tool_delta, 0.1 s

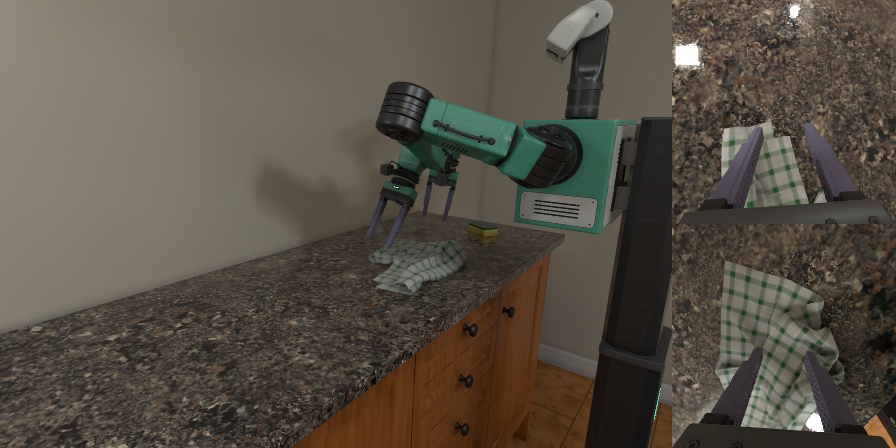R 303 279 1259, -13 99 9, 93 15 -34, 51. L 110 282 1012, -39 89 -23, -73 -15 67, 51. Camera 405, 0 24 97, 100 0 0

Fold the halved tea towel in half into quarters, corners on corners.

R529467511504507468500 L475532498496488499500
